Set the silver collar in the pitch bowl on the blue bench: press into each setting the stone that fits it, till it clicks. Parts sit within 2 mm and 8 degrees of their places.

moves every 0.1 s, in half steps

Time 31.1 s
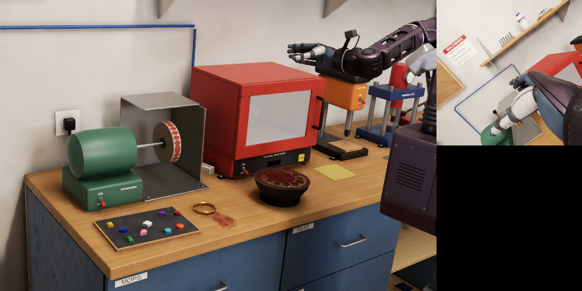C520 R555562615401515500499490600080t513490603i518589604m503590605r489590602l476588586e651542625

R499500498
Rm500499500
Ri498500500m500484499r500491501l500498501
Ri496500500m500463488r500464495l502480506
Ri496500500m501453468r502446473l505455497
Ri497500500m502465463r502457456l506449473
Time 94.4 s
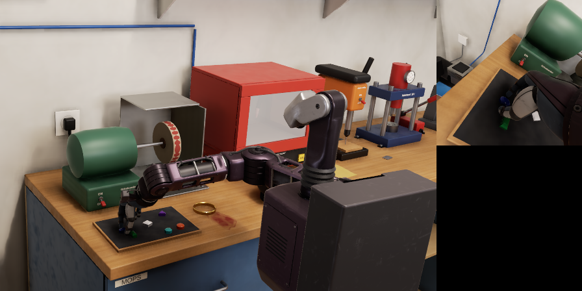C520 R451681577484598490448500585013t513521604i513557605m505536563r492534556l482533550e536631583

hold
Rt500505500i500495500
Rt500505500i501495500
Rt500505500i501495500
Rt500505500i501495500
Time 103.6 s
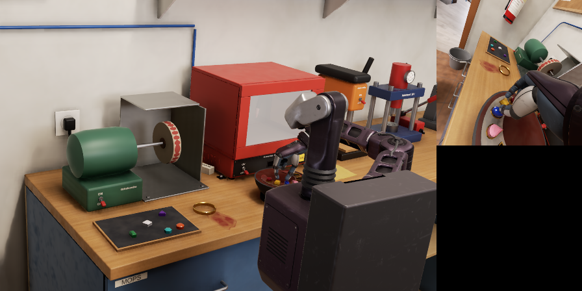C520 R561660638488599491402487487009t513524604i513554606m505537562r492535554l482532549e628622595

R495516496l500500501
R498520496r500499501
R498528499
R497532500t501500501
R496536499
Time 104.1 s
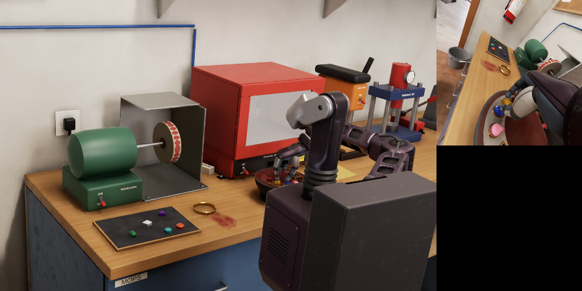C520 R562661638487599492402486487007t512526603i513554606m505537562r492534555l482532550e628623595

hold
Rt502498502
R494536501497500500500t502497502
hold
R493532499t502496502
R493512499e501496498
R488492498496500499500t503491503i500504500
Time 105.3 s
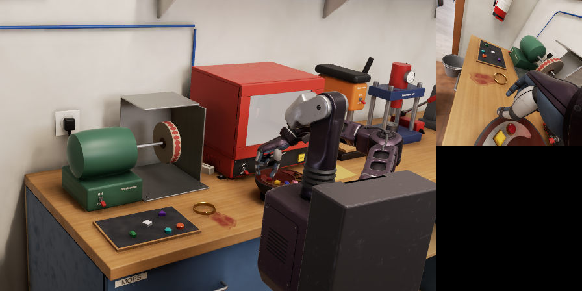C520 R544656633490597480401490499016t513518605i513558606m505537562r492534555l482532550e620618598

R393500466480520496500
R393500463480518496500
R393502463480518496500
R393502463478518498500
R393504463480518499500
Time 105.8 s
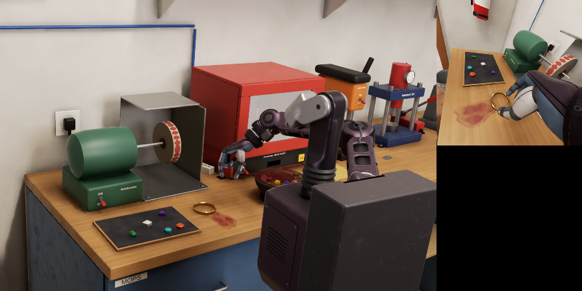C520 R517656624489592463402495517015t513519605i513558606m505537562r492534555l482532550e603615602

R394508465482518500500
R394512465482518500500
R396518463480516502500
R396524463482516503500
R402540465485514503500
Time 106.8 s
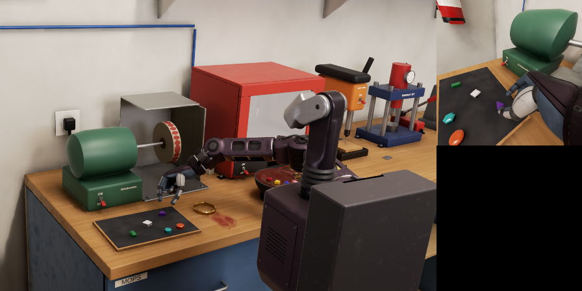C520 R476673610479581445407500537015t513519605i513558606m505537562r492534555l482532550e569627602

R495516496
R500508497
R500502497
hold
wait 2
R496508492
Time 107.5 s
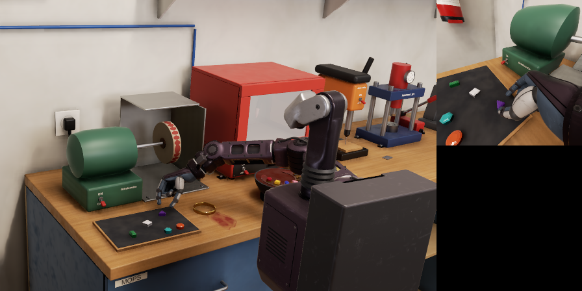C520 R476675610478581445407500537015t513519605i513558606m505537562r492534555l482532550e569629602

R493516486500498500500
R491522482
R493522484501498498500
R495518488
R498512493
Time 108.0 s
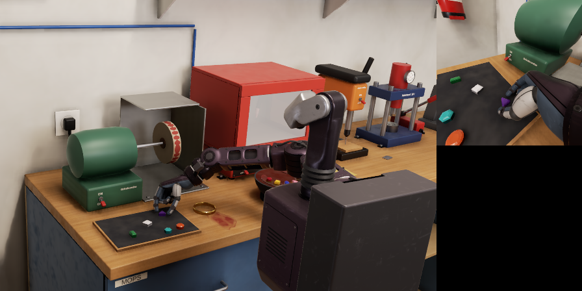C520 R474680607479581445407500536015t513519605i513558606m505537562r492534555l482532550e567632602

hold
hold
Rt500506500i500494500
hold
Rt499506500i500494500
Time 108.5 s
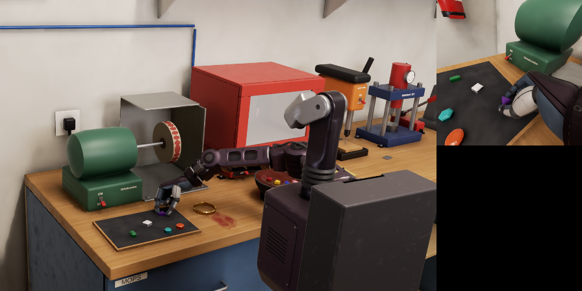C520 R474681607479581445407500536009t514524605i513554606m505537562r492534555l482532550e567632602

Rt499506499i500493499
Ri500493499
Rt500506498i501495498
Rt500510497i501492497m500500497r500500498l500501498
Rl501500498
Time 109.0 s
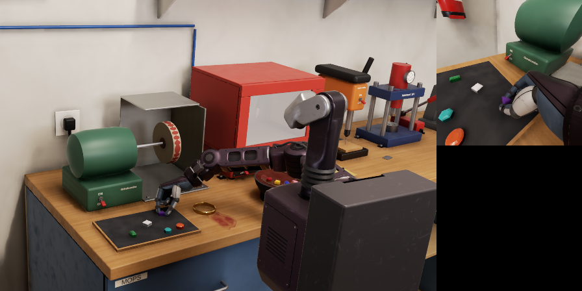C520 R474681607479581445407500536006t513526605i513551605m505537561r492534554l482533549e567632602

Rt500506498i501494498r500500497l501500498
R500496497t500505499i501495499m500500497l500500498
R500492497r500500498
R500484497r500501498l500501499
R498478496
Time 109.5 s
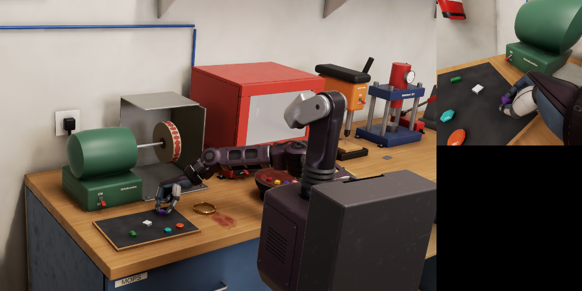C520 R474679607479581445407500536007t513525605i513552606m505537557r492534551l482533546e567631602

R498476499
R498480499
R498488499
hold
hold
hold
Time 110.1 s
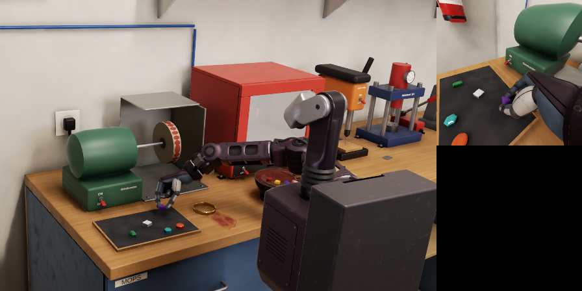C520 R474676607479581445407500536007t513525605i513552606m505537557r492535551l482534546e567629602

R510486500500502500500
R523472506500504500500
R541456516500508500500e546458507
R556450523500512500500
R575444531500516500500
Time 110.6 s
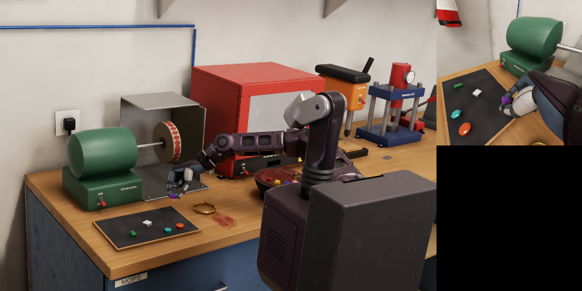C520 R483667611475581447410500543007t513525605i513552606m505537557r492535551l482534546e576622603

R592448537500518500500
R602456543500518500500
R604466544500518500500e600474492
R604476544500520500500t501507498i501494498e594480487
R606480544500520500500i501493498e595488482
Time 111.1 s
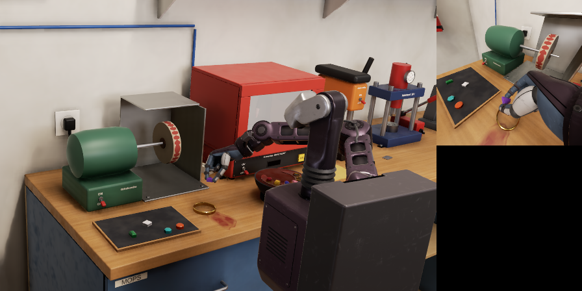C520 R510658623465581452419499558006t513525605i513552606m505537557r492535551l482534546e601614602

R608486545498520499500t501508498m500500499r500500499l500500499
R608492545500520497500t501509498i501492498m500500498r500501498
R608498545501520498500t500507498i500493498l500501499
R608498545500518500500e575516472
R608498545500518500500t500505499i500494498r500500501e570516469
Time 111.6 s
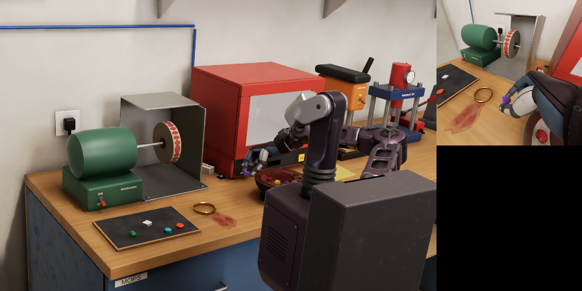C520 R535656634458581458429500570006t513526605i513552606m505537556r492536549l482534545e623617596

R606498544501518498500m500499501l500499501e562516469
R608500545501520498500e555518471
R608500545500520500500i501495499e549520473
R608502545498518499500e541516472
R602504543500516497500
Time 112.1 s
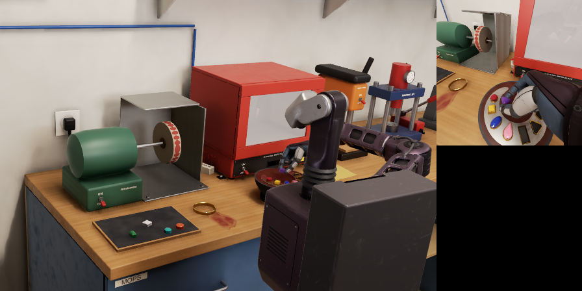C520 R563656647452581466442500581006t513525605i513552606m505536557r492535550l482533546e637621589

R586506537501512498500
R567510529500510500500
R543516517
R522518508
R506514502501500498500
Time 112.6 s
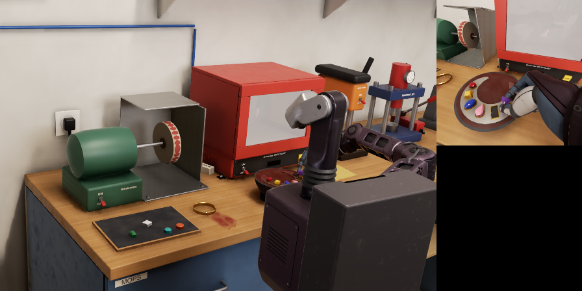C520 R579660653449581469448500585006t513525605i513552606m505536557r492535550l482533546e640624587

R500508500
hold
R498500499
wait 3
R498502499500502500500
R499506502
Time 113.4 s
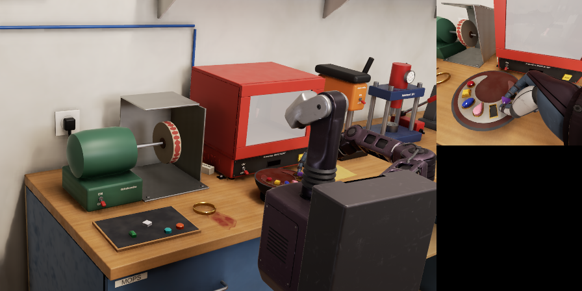C520 R579662654450581470449500586006t513525605i513552606m505536557r492535550l482533546e640625587

R500512500500502500500
R498514499
R495510496
hold
R496500499
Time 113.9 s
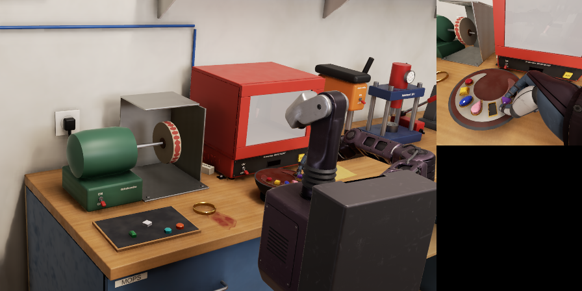C520 R579664654449581470449500586006t513525605i513552606m505536557r492535550l482533546e640626587

R499500502
R502500501
R504500498t502506498r500499500
R504500495
R501500493
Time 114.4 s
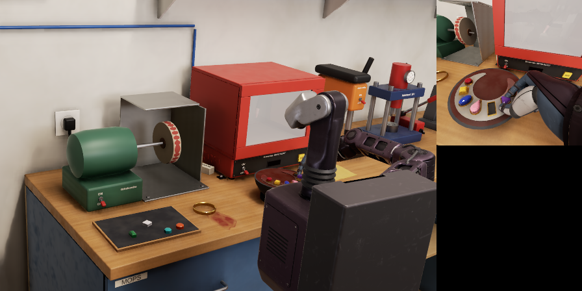C520 R579664654449581470449500586006t514526604i513552606m505536557r492535550l482533546e640626587

R497500495t500505499i500494498m500500501
R497500497
R497500500
Rt501506499i501493498
Rt501506499i501494498m500500499
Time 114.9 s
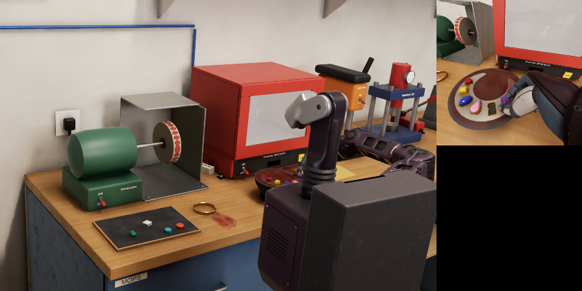C520 R579664654449581470449500586006t514525605i513552606m505536557r492534550l482533546e640626587

hold
Rt500505499
Rt500503499i500497499
R500498497t499500500i500500501m500500501
R498496496503500497500t500498500i500502500
R497494497505500491500t500496500i500503500
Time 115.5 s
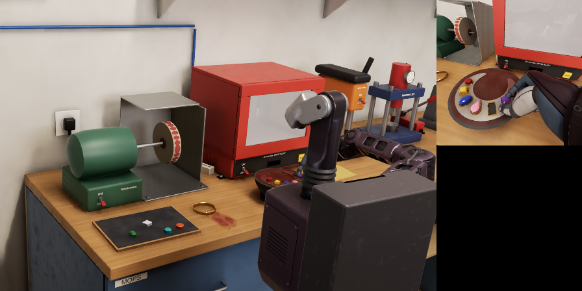C520 R579664654450581470449500586007t514525605i513553606m505536557r492534550l482533546e640626587

R497490497511502483500
R495482496518502478500t500498500i499502500
R494476495525504476500t499500500i500501500m500500502r500500502l500500501
R493478496527504473500t499501500r500500503
R490482502529504472500m500500502l500500501
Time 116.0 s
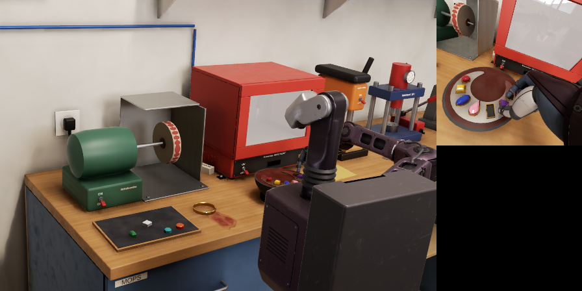C520 R579661654463592483451496587012t513522605i513556606m505536559r492534551l482533546e642623585

R485488509529502472500m500500502l500500501
R483494512527502473500m500500502r500500502l500500501
R481500513525502476500m500500502l500500501
R487508510518502484500m500500502r500499502l501499503
R495514503509500492500
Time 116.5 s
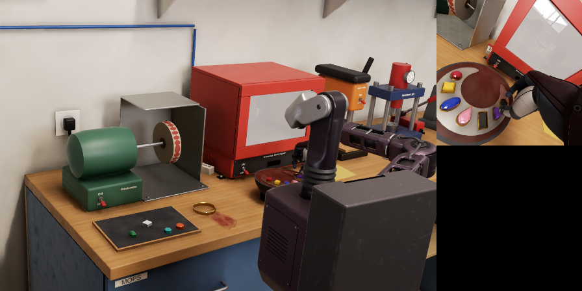C520 R576659658485599506451487586011t513522605i513556606m505536561r492534555l482533548e640620586

R498518499
R500522497
R500528500
R500534503
R499538504t500496501
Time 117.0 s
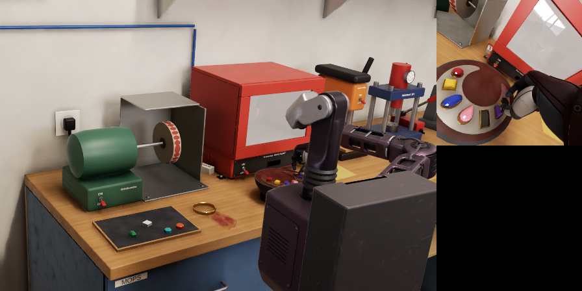C520 R576661658487599510450485586007t512526603i513556606m505536562r492533555l482532550e640620586

hold
R498536506t500493502
hold
Rt501491503
hold
R498542506t501490503
R498546506t501489503
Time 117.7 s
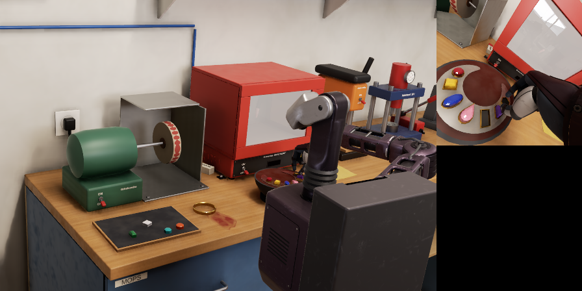C520 R576661657486599509450485585007t512527603i513556606m505536562r492533555l482532550e640621586

Rt501489503
R499548507t502488504
Rt502487504
Rt503486504
Rt503485503
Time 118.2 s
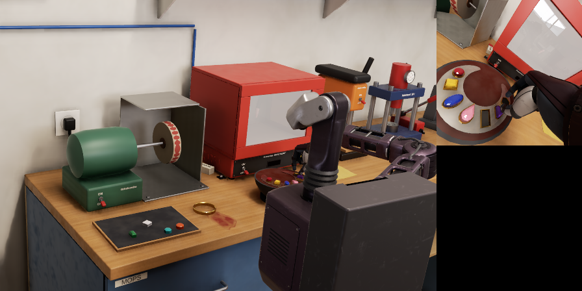C520 R576661657486599510450485585007t511527604i513556606m505536562r492533555l482532550e639621587

R499534507
R499506507t504484502
R488488498497502500500t504478501i500505500
R468476479496500505500t503479500
R445472454495500506500t502485499
